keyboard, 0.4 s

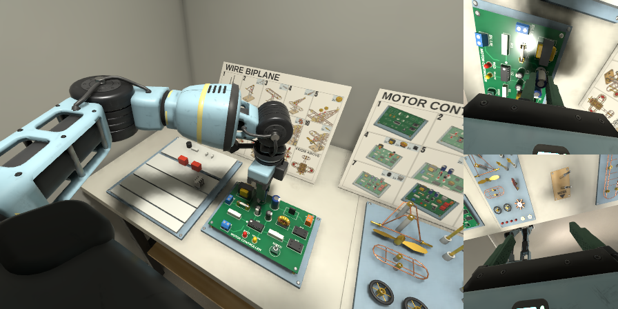R 491 167 -17, 0 100 0, 85 0 -52, 110. L 83 437 353, 1 100 0, 51 -1 86, 21. Base. Head 31 41. Camera 491, 0 66 75, 100 0 0

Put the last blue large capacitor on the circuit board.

L> f11 x6
